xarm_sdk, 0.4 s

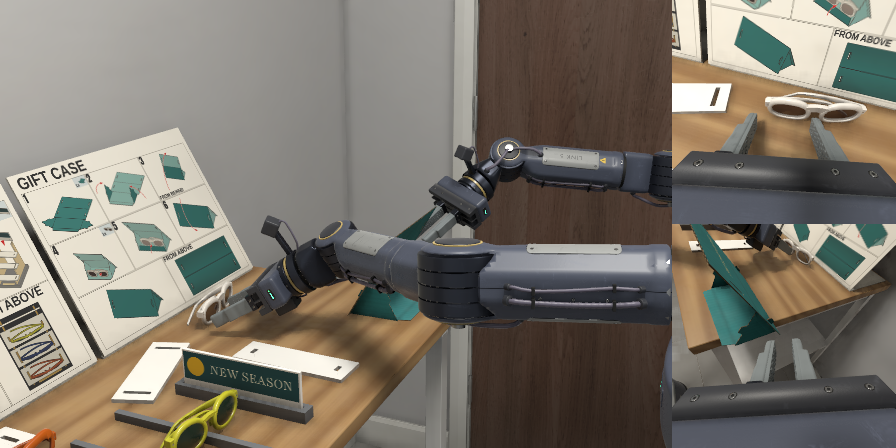R 640 -222 70, 47 71 -52, 88 -41 23, 20. L 826 140 28, 84 22 -50, 25 -97 0, 66. Base. Camera 66 1180 554, 45 -84 -29, -88 -47 -3
right.set_servo_cartesian([639.6, -222.3, 70.1, 156.1, -55.2, 84.9])
right.set_gripper_position(154)
left.set_servo_cartesian([826.2, 140.5, 27.8, -179.8, -59.9, 14.3])
left.set_gripper_position(509)
base.move(0.0, 0.0, 0.0)

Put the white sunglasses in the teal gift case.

right.set_servo_cartesian([643.6, -212.7, 65.5, 139.5, -60.5, 112.1])
left.set_servo_cartesian([849.5, 142.0, 12.3, -179.8, -59.9, 14.2])
